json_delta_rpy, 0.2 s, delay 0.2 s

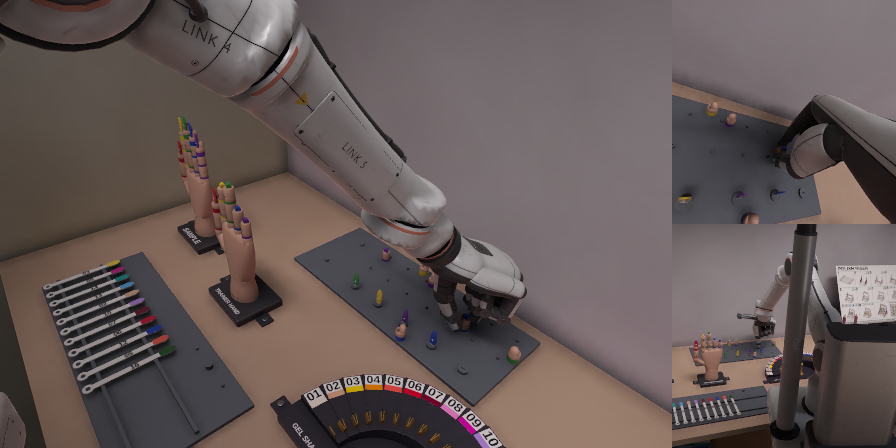R 786 181 31, 6 -1 -100, 99 -11 6, 1, tips 21 50 176, 22 82 178, 9 62 92, -14 58 81, -31 59 74. Base. Camera 372 -213 548, 34 77 -54, 92 -40 2

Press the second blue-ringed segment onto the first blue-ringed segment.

{"arm": {"position": {"x": -13.4, "y": 0.3, "z": 31.2}, "rotation": {"roll": -0.2, "pitch": 1.4, "yaw": -4.5}, "grip": 0.00}}
